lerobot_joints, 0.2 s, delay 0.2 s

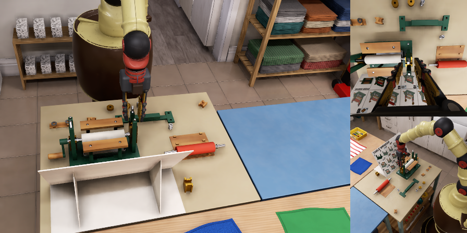R joints 26 18 26 88 0 48 -3, 567 -261 180, 0 0 -100, 39 92 0, 35. Torso joints 288. Base. Camera 1307 -782 1017, -53 51 -68, 62 78 11
{"j1.pos": 26.0, "j2.pos": 18.3, "j3.pos": 25.7, "j4.pos": 87.5, "j5.pos": -0.1, "j6.pos": 48.4, "j7.pos": -2.7, "grip.pos": 27, "t1.pos": 288.1, "forward.pos": 0.0, "left.pos": 0.0, "turn_left.pos": 0.0}

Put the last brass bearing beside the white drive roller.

{"j1.pos": 21.4, "j2.pos": 23.4, "j3.pos": 21.7, "j4.pos": 79.5, "j5.pos": -3.0, "j6.pos": 56.1, "j7.pos": 5.2, "grip.pos": 32, "t1.pos": 288.0, "forward.pos": -0.1, "left.pos": 0.0, "turn_left.pos": 0.0}
